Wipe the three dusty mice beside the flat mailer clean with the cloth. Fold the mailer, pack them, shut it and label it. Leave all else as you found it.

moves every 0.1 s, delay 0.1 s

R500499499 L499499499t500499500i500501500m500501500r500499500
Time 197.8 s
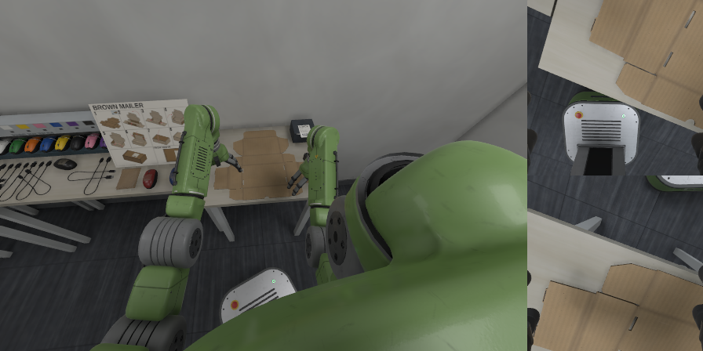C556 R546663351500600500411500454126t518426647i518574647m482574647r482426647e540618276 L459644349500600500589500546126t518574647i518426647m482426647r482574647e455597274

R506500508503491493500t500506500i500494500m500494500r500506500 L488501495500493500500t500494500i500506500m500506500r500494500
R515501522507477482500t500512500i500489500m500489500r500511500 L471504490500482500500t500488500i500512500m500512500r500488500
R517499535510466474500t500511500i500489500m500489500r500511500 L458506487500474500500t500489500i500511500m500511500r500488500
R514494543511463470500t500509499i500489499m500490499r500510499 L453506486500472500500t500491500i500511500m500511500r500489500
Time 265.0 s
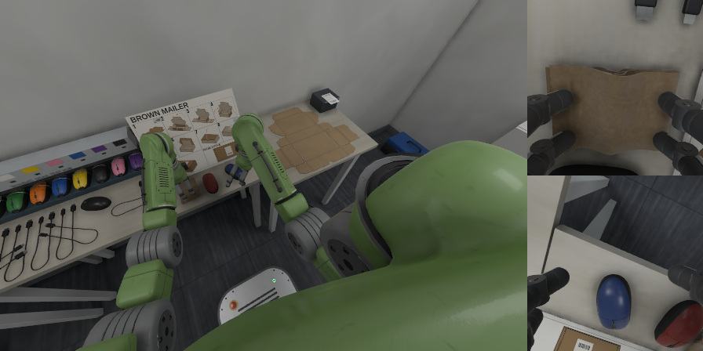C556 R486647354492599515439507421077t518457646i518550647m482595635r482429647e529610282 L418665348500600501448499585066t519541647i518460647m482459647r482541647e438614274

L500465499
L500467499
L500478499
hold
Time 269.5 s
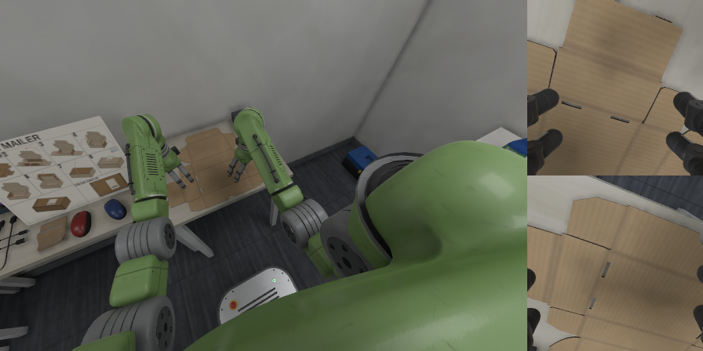C556 R483649365487598516432503427126t518427647i518574646m482574646r482426647e526611291 L417652354505600508423499564101t519559647i518442647m482442647r482558647e435609276

R494507525501506505500 L497504511505478496500t500511500i500487499m500487499r500513499
R493508525501506505500 L497504512505478496500t500507500m500493500
R493507525501506505500 L498505512505478496500
R493507525501506505500 L498506512506477496500
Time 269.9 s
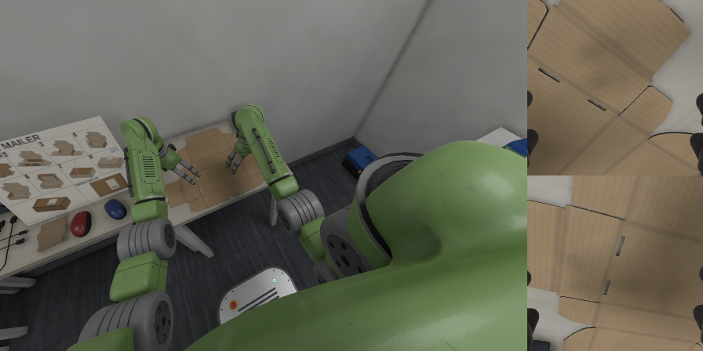C556 R479653376482597517426498433126t518426647i518574646m482574646r482426647e523611299 L415655359506598517407500537126t519573647i518426646m482426646r482574646e434612277

R493507525501506505500 L497505511506477496500
R493507525501506505500 L497505511505478496500
R493507525501506505500 L498504511505478496500
R493507525501506505500 L498505512506478496500
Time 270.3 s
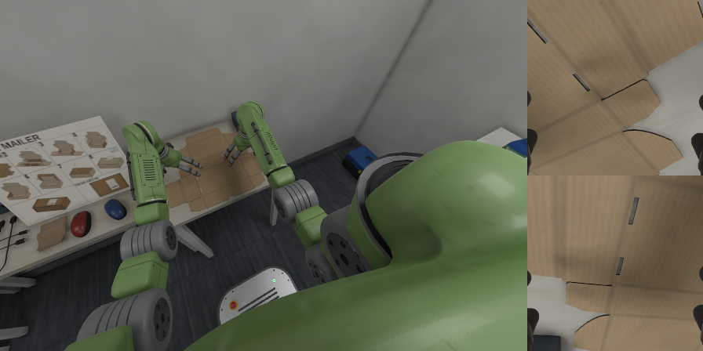C556 R476656387477596519421493439126t518426647i518574646m482574646r482426647e521610306 L414657365505597525400504506126t519574647i518426646m482426647r482574646e434615277

R493507525501507505500 L498505512506477496500
R493507525501507505500 L498505512505477495500
R493507525501506505500 L498505511505478496500
R494508523501505505500 L498506511505480496500
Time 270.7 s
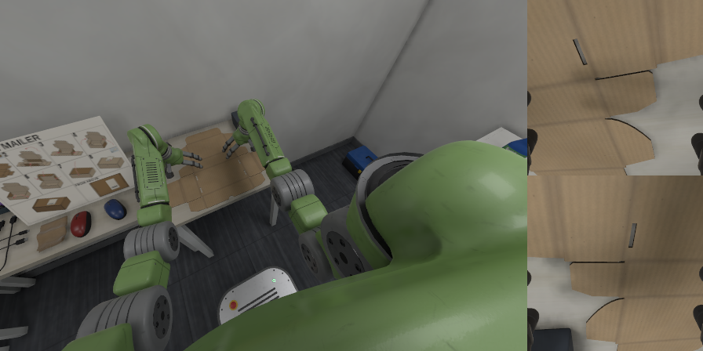C556 R473659398473594521416488447126t518426647i518574646m482574646r482426647e519609314 L413659370501594533404511474126t519574647i518426646m482426647r482574646e435617277

R496512514501504503500 L499510506504487498500
R499516504 L499515501502494499500
R500516498 L500516497
R501513497 L500513497
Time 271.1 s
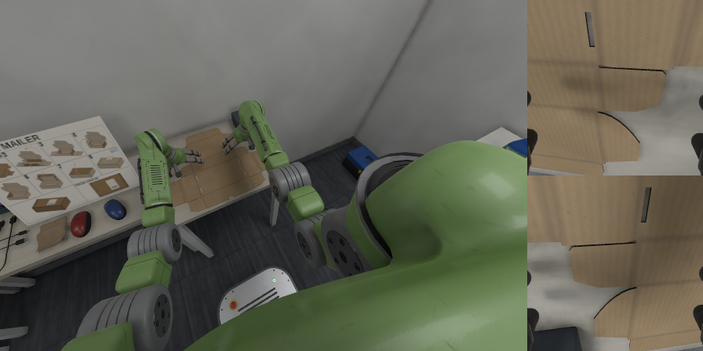C556 R472665403471593523414485450126t518426647i518574646m482574646r482426647e519610316 L413665373498593537410515459126t519574647i518426646m482426647r482574646e435619276

R501508495 L502508495
R503503491 L504503492
R506501486 L506501487
R509501482 L508500483
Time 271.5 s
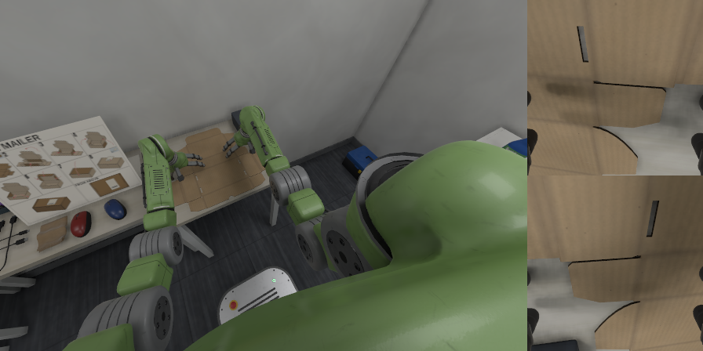C556 R473667401471593524414486450126t518426646i518574646m482574646r482426647e520612313 L414667371498593537410514460126t518574647i518426646m482426647r482574646e436622273

R510501479 L510500479
R511501477 L511500477
R512501475 L513500475
R513501473t501501500 L514501474
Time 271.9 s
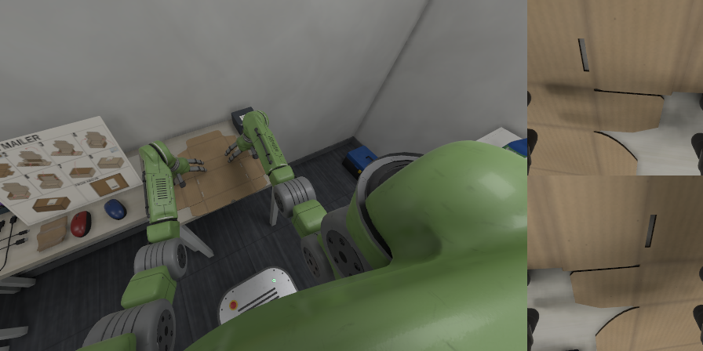C556 R477667393471593524415486450126t518426646i518574646m482574646r482426647e524616305 L418667363498593537410514460126t518574647i518426646m482426647r482574646e439627265

R514501472 L514501473
R514501472t502501500 L513500473
R513501474t502501501 L512500474t501499500
R512501476 L512500477
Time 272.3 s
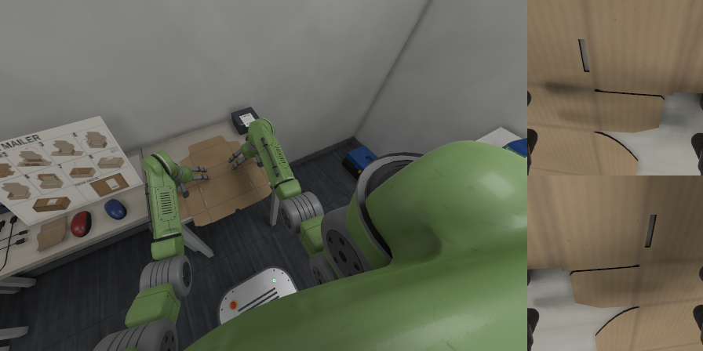C556 R482667383471592524415486450126t518426646i518574646m482574646r482426647e528619295 L423667352498593538410514460126t518574647i518426646m482426647r482574646e443632256

R510501480 L510501481
R508501485 L507501485
R505501491 L504501491
hold
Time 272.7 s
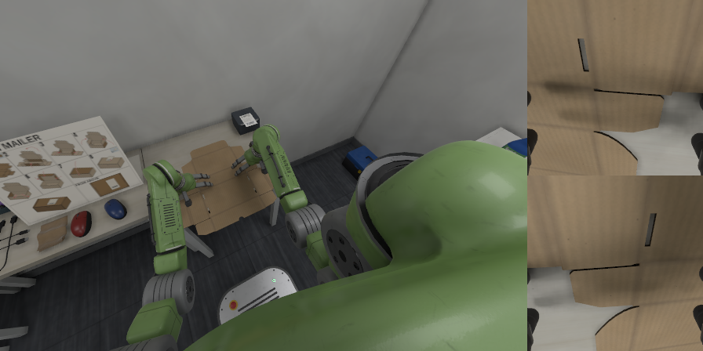C556 R485667376471593524414486450126t519426647i518574646m482574646r482426647e530620289 L426667346498593538410514460126t518574646i518426646m482426647r482574646e444634251

R500501498t500501500
L500500500
R499499499499499500500t500504500i500496500m500496500r500503500 L500498500
R495486502499495499500t500506500i500494500m500494500r500505500 L500487501
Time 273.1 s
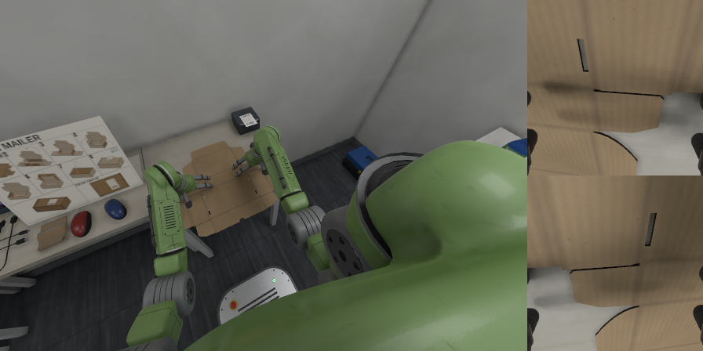C556 R486667376471593524414486450126t519425646i518574646m482574646r482426647e530620289 L427667345498593537410514460126t518574646i518426646m482426647r482574646e444634251

R490473505500489498500 L501476501501500500500
R486475507501481495500t500503500i500499500m500499500r500502500 L509477493502500502500
R483489505501475493500t500507502i500488503m500488503r500511503 L519488483503499503500
R481498504501473492500t500501500i500499500m500499500r500502500 L525497477503499503500
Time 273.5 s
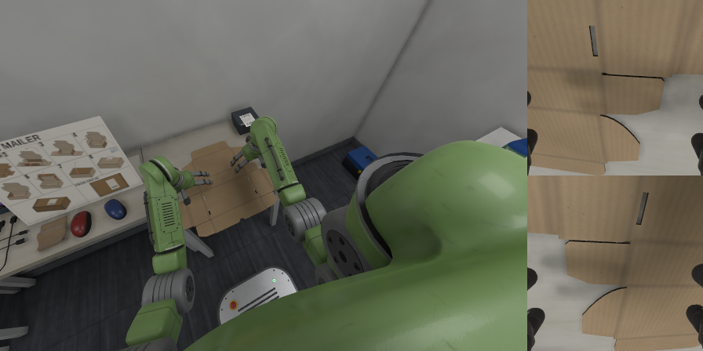C556 R481660378472594518425490434120t519432647i518568647m482568647r482431647e526615297 L429660344496592539409513460126t519574647i518426646m482426647r482574646e446634249

R481500504501473493500t500503501i500492501m500492501r500507501 L526500477503499504500
R481500504501473493500t500510502i500483502m500483502r500517502 L526503477503499504500
R481501504501472493500t500499499i500504499m500504499r500497499 L526504477503499504500
R481501504502472492500r500492498 L525504476503499503500
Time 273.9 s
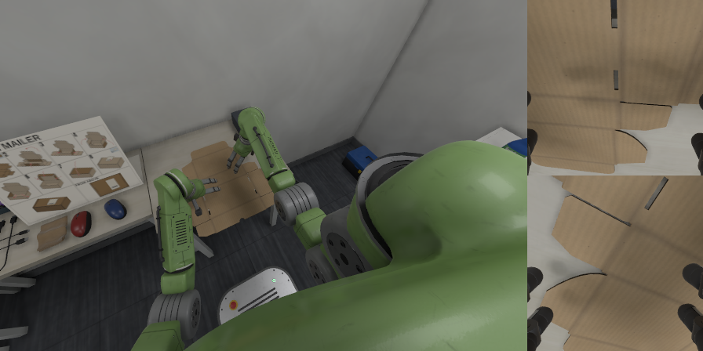C556 R473660380477597509456498410098t519440649i518554649m482555649r482445649e520612306 L440660335491590543409510459126t519574647i518426646m482426647r482574646e451638237

R481501504502472492500t500493498 L526503476504499503500
R481501504502473492500 L526503476504499504500
R480501504502473493500 L526503476503499504500
R480501504502473493500 L526504477503499503500
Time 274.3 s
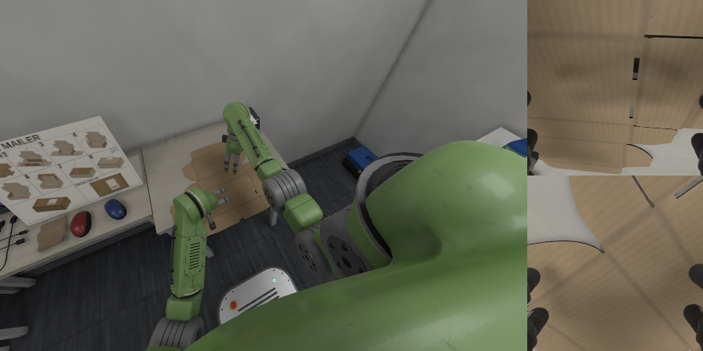C556 R466661382486599503494502400117t519433647i518567647m482567647r482434647e512607313 L450662325485587547410507458126t519574647i518426646m482426647r482574646e452640225

R481501504502473493500 L526504477503499503500
R481503503501474493500 L526504477503499504500
R481506503501475493500 L526503477504499504500
R484509502502482495500 L526503476504499504500
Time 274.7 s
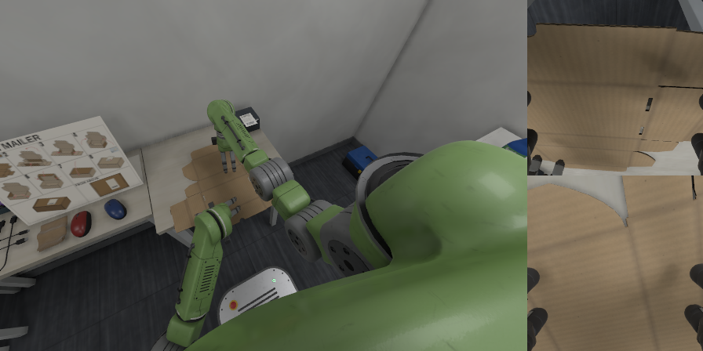C556 R458663383495600501532502405118t519433647i518567647m482567647r482433647e503602319 L461663316479584551410504456126t519574647i518426646m482426647r482574646e450641216

R489512501502489497500 L526503476503499503500
R494514499501495499500 L526503477503499503500
R496513499 L526503477503499504500
R497513499 L526504477503499504500
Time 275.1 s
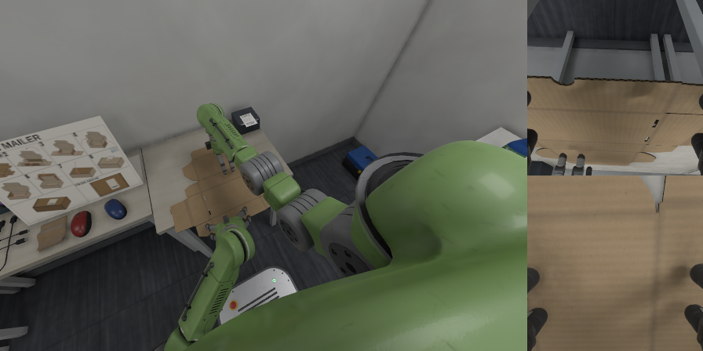C556 R454668384499600501546501411118t519433647i518567647m482567647r482433647e500602321 L471664307474579555411502455126t519574647i518426646m482426647r482574646e446640213

R497512499 L525504478503499503500
R498508499 L516502486
L506501494
hold
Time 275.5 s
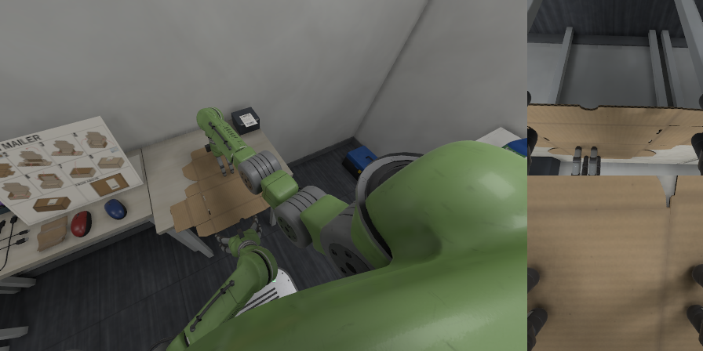C556 R452671385499600501546501411119t519433647i518569646m482568646r482433647e498602322 L479666300470576557411500454126t519574647i518426646m482426647r482574646e444641214

Ri500498501m500498501
hold
Ri500497501
Rm500497501 L501511500502500501500
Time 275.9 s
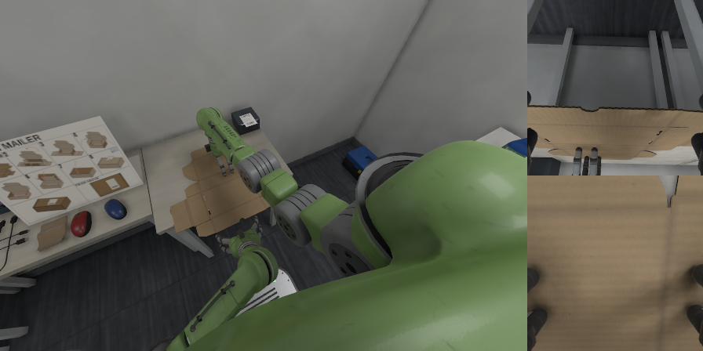C556 R452671385500600501547501412120t519433647i518569646m482568646r482433647e498601322 L479666300470577557411500454126t519574647i518426646m482426647r482574646e444641213

Ri500497501 L502532502505500503500
Ri500497501 L500543507506500504500
R500505498i500496501m500497501 L496538514505501502500
L491524519503501501500
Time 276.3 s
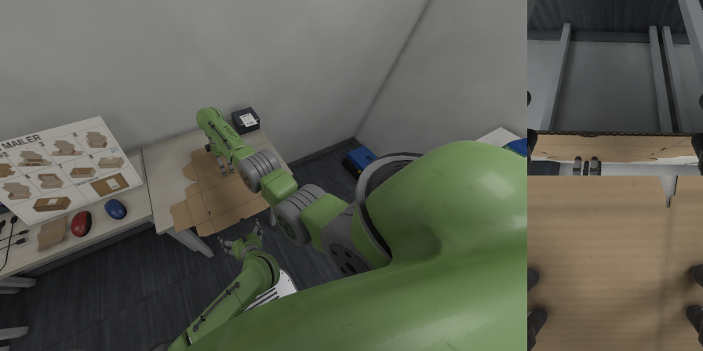C556 R452671385500600500547501412119t519433647i518568646m482568646r482433647e498601322 L479678302467572561411499454126t519574647i518426646m482426647r482574646e443643212

L489508523
L490492520501500500500
Ri500496501m500496501 L493478514502500501500
Ri500496501 L496469508504500502500
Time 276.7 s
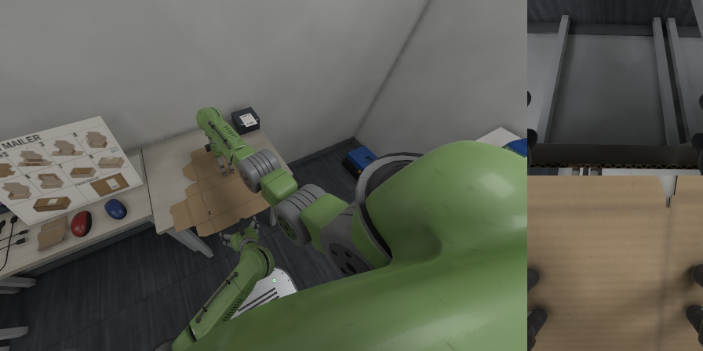C556 R452671385500600500547501411119t519433647i518568646m482568646r482433647e498601322 L475680311467570563411500454126t519574647i518426646m482426647r482574646e445643213

L497466506505500502500
L496467506505500502500
L495468509505500503500
Ri500496502 L494469512505500503500
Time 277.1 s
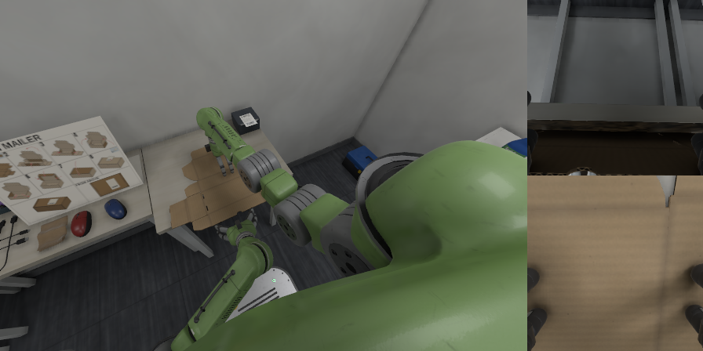C556 R452671385500600500547500411119t519433647i518568646m482567646r482433647e498601322 L473667314465565567411500454126t519574647i518426646m482426647r482574646e446642215

Ri500495502 L493471516506500503500m500500499
L491475519506500503500
L489478522505500503500r500500501
L487483524505500503500m500499500
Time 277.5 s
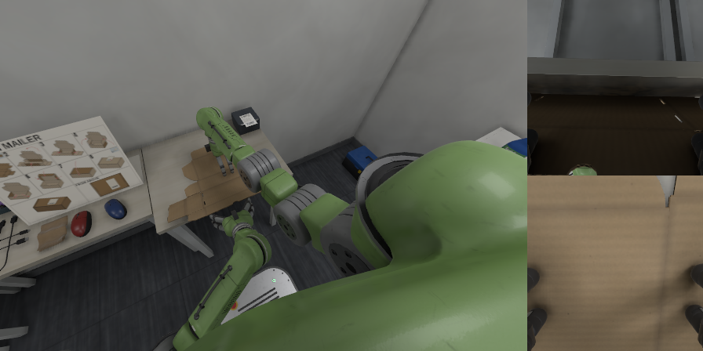C556 R452671385500600500547500412118t519433647i518567647m482567646r482433647e498601323 L470655321463558572411500454126t519574647i518426646m482427646r482574646e449642218

L486488527505500503500m500499500
L485493529506500503500
Rm500496502 L485496529506500503500
L485498529506500503500r500498501
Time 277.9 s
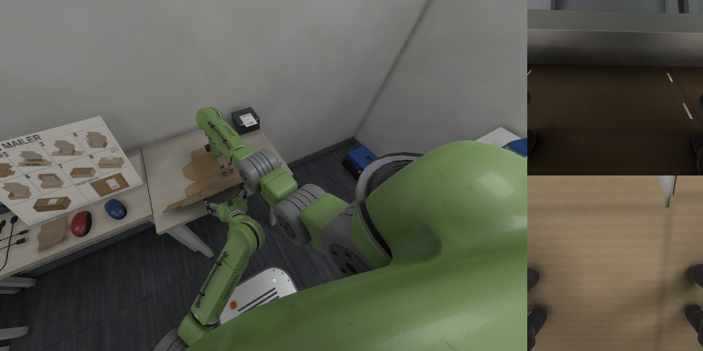C556 R452671385500600500547500411118t519433647i518567647m482567646r482433647e498601322 L464651332460551576411499454126t519574647i518426646m482425646r482575647e452643222

L485500529506500503500m500501501r500498500
L485499529507500503500r500498500
Ri500495501 L485496529507501503500r500498500
L485496529505500502500m500502501
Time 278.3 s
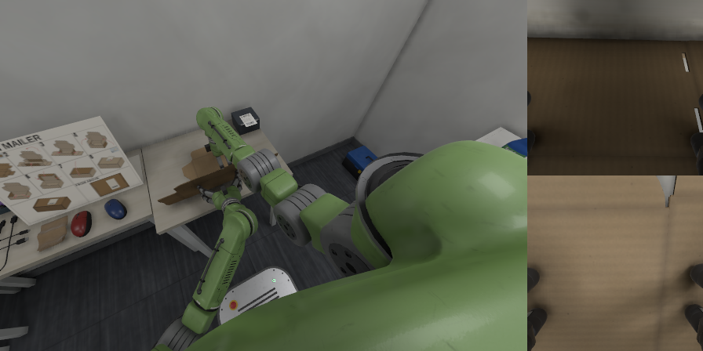C556 R452671385500600500546500411118t519433647i518567647m482567647r482433647e498601322 L457650344458542580411500454126t519573647i518426646m482424646r482574647e454643227

L485497529503500501500m500502501
Rm500496501 L485500529
L485502529500500500500r500501500
L488503523499500500500
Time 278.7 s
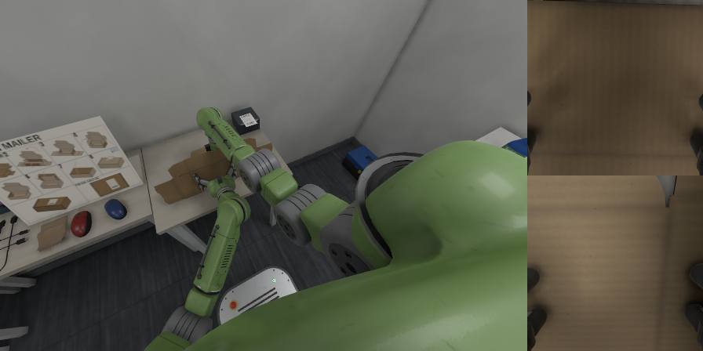C556 R452671384500600500546500411118t519433647i518567647m482567647r482433647e498601322 L451649357458539582411500454126t519573647i518426646m482425647r482573647e456642235

L493502511m500502500
L498501502
Rm500496501 Lt499501500
L503499494
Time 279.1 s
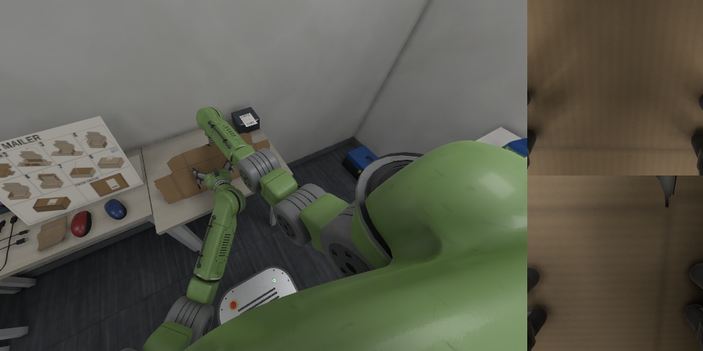C556 R452671384500600500546500411118t519433647i518567647m482567647r482433647e498601322 L449650361458539582411499454126t519574647i518426646m482425646r482574647e456642237

L508497482501500500500i500500501m500502501
L513497473m500502501
L515499469499500499500
L516501469497500499500i500501500
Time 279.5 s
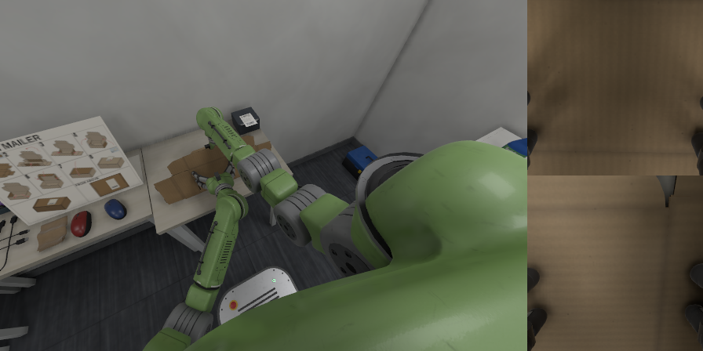C556 R452671384500600500546500411118t519433647i518567646m482567647r482433647e498601322 L453649354458539582411500454126t518575647i518425647m482427647r482574647e455643230

L516502469496500498500
L515503470495500497500
L515502470494500497500m500499500
L515504470493500497500
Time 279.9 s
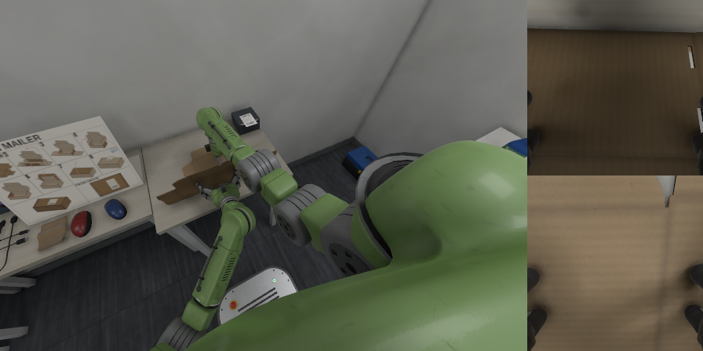C556 R452671384500600500546500411118t519433647i518567646m482567647r482433647e498601322 L459650341460545580411500455126t518575647i518426647m482427647r482574647e453643224

L515508471493499497500
R499498498i500496502 L514513472493499496500
R499485498501502500500m500497501 L513517474493500497500
R500470497501506500500 L512520475493500497500
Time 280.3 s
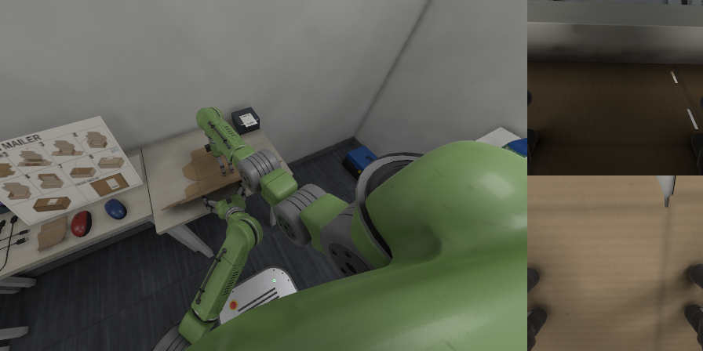C556 R452670384500600500546500411116t519433647i518565647m482565647r482433647e498601322 L465654330461554575411500454126t518575647i518426647m482426647r482574647e451643219

R502460493500514500500i500502499m500502499 L512521476494500497500t500499500
R505459489500520500500i500503499 L510516480495500497500
R506459488500524500500i500503499
R506469490499520500500i500502499m500502500 L502501497
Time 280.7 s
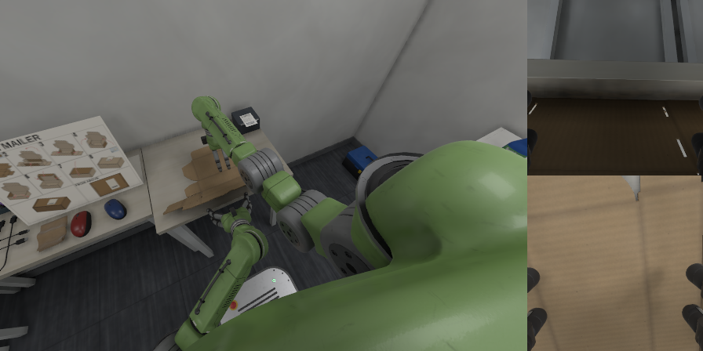C556 R453655381500600501527501404116t519433647i518565647m482566647r482433647e500596318 L470662321464561570411500454126t518574647i518426647m482426647r482574647e449642216

R503484495499511500500m500501500 L500500500
hold
R500499500
hold
